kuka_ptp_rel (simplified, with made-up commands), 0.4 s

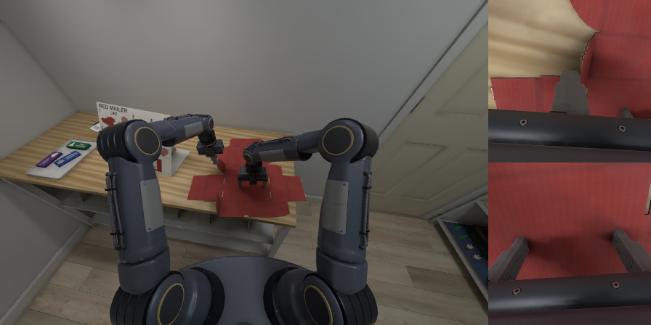R joints -13 50 13 93 -37 52 49, 476 -39 15, 0 0 -100, -1 -100 0, 100. L joints -9 49 -2 71 -15 63 14, 582 141 71, 0 -9 -100, -1 -100 9, 0. Torso joints 457. Base. Head 0 49. Camera 50 1 668, 66 0 -75, 0 -100 0

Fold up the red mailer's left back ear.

R: GRIP(100.3)
L: PTP_REL {A1 -0.80, A2 2.05, A3 2.87, A4 -0.27, A5 3.76, A6 -2.44, A7 1.30}
